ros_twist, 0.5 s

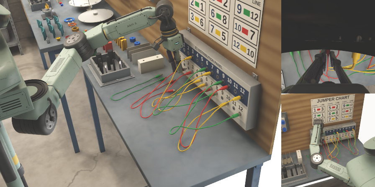R 818 67 122, 11 -16 -98, -6 -99 16, 11. Base. Camera 177 -955 829, 34 75 -56, 88 -46 -9

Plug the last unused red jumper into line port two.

twist: {linear: {x: 0.015, y: -0.001, z: -0.002}, angular: {x: 0.00, y: 0.00, z: 0.00}}
gripper: {position: 0.000}
cmd_vel: {linear: {x: 0.000, y: 0.000}, angular: {z: 0.000}}
